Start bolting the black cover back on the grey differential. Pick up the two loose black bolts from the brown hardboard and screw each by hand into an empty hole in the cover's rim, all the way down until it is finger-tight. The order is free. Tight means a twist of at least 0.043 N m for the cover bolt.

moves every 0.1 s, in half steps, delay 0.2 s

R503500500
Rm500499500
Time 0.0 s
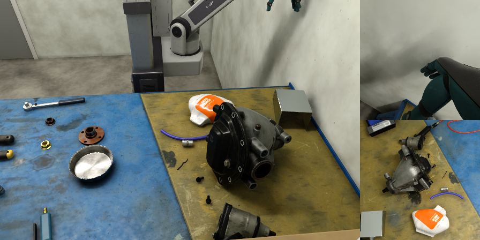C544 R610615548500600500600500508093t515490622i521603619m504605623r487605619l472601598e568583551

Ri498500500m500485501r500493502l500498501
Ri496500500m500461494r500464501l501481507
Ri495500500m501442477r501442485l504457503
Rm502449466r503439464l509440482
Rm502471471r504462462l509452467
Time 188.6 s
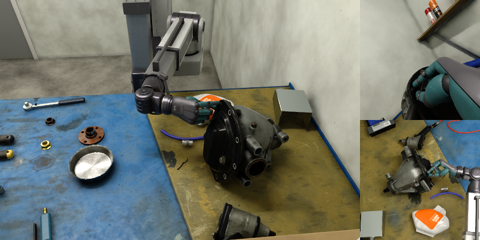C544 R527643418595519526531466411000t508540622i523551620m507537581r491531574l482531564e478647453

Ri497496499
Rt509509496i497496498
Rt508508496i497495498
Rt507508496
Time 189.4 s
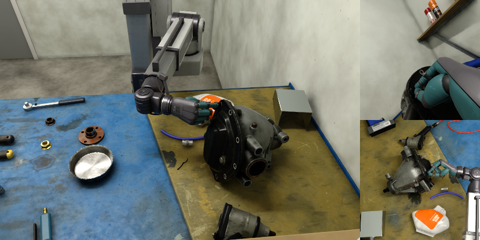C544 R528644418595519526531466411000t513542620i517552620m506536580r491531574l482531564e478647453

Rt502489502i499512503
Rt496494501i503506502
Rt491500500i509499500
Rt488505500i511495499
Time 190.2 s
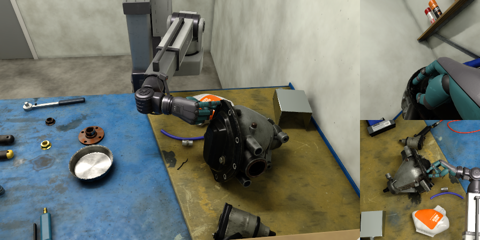C544 R528643418595518526531466411000t503537622i528557622m506536581r491531574l482531564e478647453

Rt511509498i495492497
hold
Rt508507498i498497499
Rt508508497i498496499
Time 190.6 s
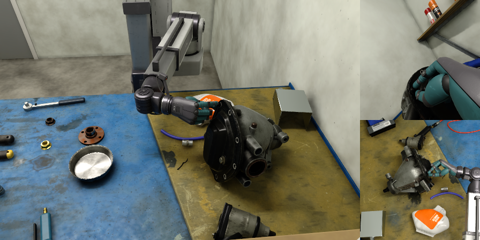C544 R527643418595518526531466411000t510540622i523552620m507536581r491531574l482531564e478647453

Rt507509495i497495498
Rt507509495
Rt506509495i497494498
Rt505507497
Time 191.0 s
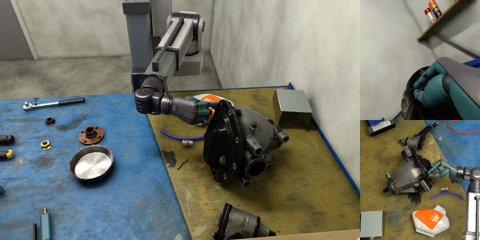C544 R527643418595518526531466411000t514542620i520553620m506536580r491531574l482531564e478647453

hold
Rt501493502i498508502
Rt501490502i498511502
Rt501489502i498511502
Rt497492501i501507501
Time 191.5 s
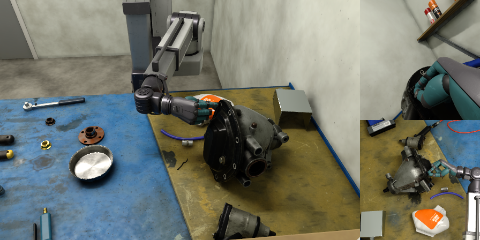C544 R527643418595518526531466411000t515541620i517555621m506535580r491531574l482531564e478647453

Rt492498501i507501501
Rt488503500i511497500
Rt489506500i511494499
Rt495508500i505493499
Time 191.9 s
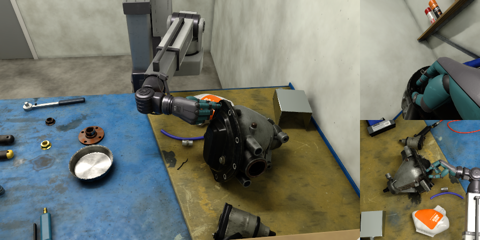C544 R528643418595518526531466411003t510532622i520564623m506535581r491531574l482531564e479647453

Rt503510499i498491498
Rt509513497i494488496
Rt511514497i494488496
Rt510508498i496493497
